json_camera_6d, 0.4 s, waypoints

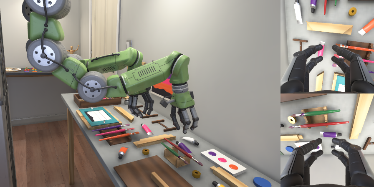R 177 131 788, 18 95 27, -43 -18 89, 25, tips 19 -21 147, 18 20 147, -18 20 146, -18 -20 146. L 11 89 915, 18 97 17, -82 25 -52, 24, tips 18 20 147, 18 -20 147, -18 -20 147, -18 20 147. Base. Camera 419, 7 -97 -25
{"right": {"position": [0.177, 0.131, 0.788], "rotation": [-0.888, 0.273, -0.371, -0.425, -0.178, 0.887], "gripper": 0.025, "thumb": [0.019, -0.021, 0.147], "index": [0.018, 0.020, 0.147], "middle": [-0.018, 0.020, 0.146], "ring": [-0.018, -0.020, 0.146]}, "left": {"position": [0.011, 0.089, 0.915], "rotation": [0.542, 0.046, -0.839, -0.820, 0.246, -0.517], "gripper": 0.024, "thumb": [0.018, 0.020, 0.147], "index": [0.018, -0.020, 0.147], "middle": [-0.018, -0.020, 0.147], "ring": [-0.018, 0.020, 0.147]}, "base": [0.000, 0.000, 0.000]}

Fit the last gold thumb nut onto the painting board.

{"right": {"position": [0.177, 0.134, 0.779], "rotation": [-0.888, 0.278, -0.367, -0.425, -0.188, 0.886], "gripper": 0.025, "thumb": [0.019, -0.021, 0.147], "index": [0.018, 0.020, 0.146], "middle": [-0.018, 0.020, 0.146], "ring": [-0.018, -0.020, 0.146]}, "left": {"position": [0.011, 0.090, 0.905], "rotation": [0.541, 0.054, -0.839, -0.821, 0.252, -0.513], "gripper": 0.024, "thumb": [0.018, 0.020, 0.147], "index": [0.018, -0.020, 0.146], "middle": [-0.018, -0.020, 0.146], "ring": [-0.018, 0.020, 0.146]}, "base": [-0.051, -0.080, -0.007]}
